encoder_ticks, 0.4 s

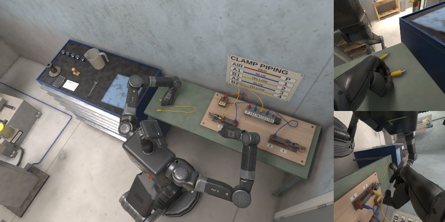R joints 88 72 -55 103 134 -84 -98, 424 -260 217, 50 35 -79, -57 82 0, 12, tips 17 28 106, 18 66 108, 7 43 74, -10 41 66, -22 39 59. L joints 106 38 -124 82 123 -102 -120, 408 309 -22, -10 35 -93, 96 29 0, 0, tips 18 -38 106, 19 -51 108, 7 -43 66, -10 -39 58, -21 -39 53. Torso joints 234. Base. Camera -91 -534 1594, 25 42 -87, 66 -73 -16
3048,2862,1427,3217,3567,1091,927,12,17,28,106,18,66,108,7,43,74,-10,41,66,-22,39,59,3257,2483,635,2979,3445,891,679,0,18,-38,106,19,-51,108,7,-43,66,-10,-39,58,-21,-39,53,234,0,0,2048

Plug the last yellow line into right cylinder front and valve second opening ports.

3048,2863,1427,3217,3568,1090,928,12,17,28,106,18,66,108,7,43,74,-10,41,66,-21,39,59,3288,2485,626,2990,3464,878,683,0,20,-56,95,23,-35,96,7,-44,63,-10,-41,56,-21,-40,51,234,0,0,2048
